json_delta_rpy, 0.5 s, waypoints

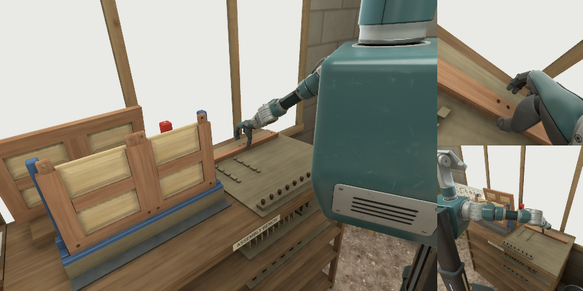R 543 -613 56, 22 -9 -97, 88 -40 24, 60, tips 15 9 124, 24 84 125, 6 84 125, -10 40 66, -21 39 59. Base. Camera 69 388 567, 47 -77 -43, -87 -49 -8

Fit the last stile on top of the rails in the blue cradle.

{"arm": {"position": {"x": 0.1, "y": 0.8, "z": -21.5}, "rotation": {"roll": -0.2, "pitch": -0.3, "yaw": 0.2}, "thumb": {"thumb_x": 0.2, "thumb_y": -0.1, "thumb_z": 0.0}, "index": {"index_x": 0.0, "index_y": 0.6, "index_z": -0.1}, "middle": {"middle_x": -0.1, "middle_y": -0.6, "middle_z": -0.3}, "ring": {"ring_x": -0.1, "ring_y": -0.2, "ring_z": -0.8}, "little": {"little_x": 0.2, "little_y": 0.0, "little_z": 0.0}}}
